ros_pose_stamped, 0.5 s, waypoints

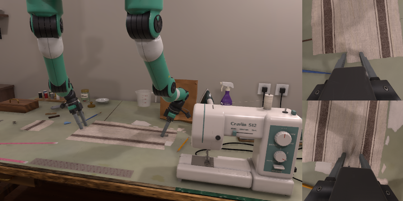R 385 -174 16, -4 37 -93, 99 10 0, 44. L 336 307 15, 3 -37 -93, -100 -9 0, 44. Base. Camera -778 -479 530, 92 30 -26, 31 -95 1
right_pose: {position: {x: 0.3851, y: -0.1739, z: 0.0158}, orientation: {x: -0.659, y: -0.728, z: -0.126, w: 0.141}}
right_gripper: {position: 0.0438}
left_pose: {position: {x: 0.3365, y: 0.3074, z: 0.0154}, orientation: {x: 0.726, y: -0.661, z: 0.140, w: 0.129}}
left_gripper: {position: 0.0436}
base: {forward: 0.0000, left: 0.0000, turn_left: 0.000}

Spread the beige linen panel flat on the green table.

right_pose: {position: {x: 0.3905, y: -0.1721, z: 0.0148}, orientation: {x: -0.659, y: -0.728, z: -0.126, w: 0.141}}
right_gripper: {position: 0.0436}
left_pose: {position: {x: 0.3414, y: 0.3085, z: 0.0144}, orientation: {x: 0.726, y: -0.661, z: 0.140, w: 0.128}}
left_gripper: {position: 0.0437}
base: {forward: 0.0001, left: -0.0001, turn_left: 0.000}
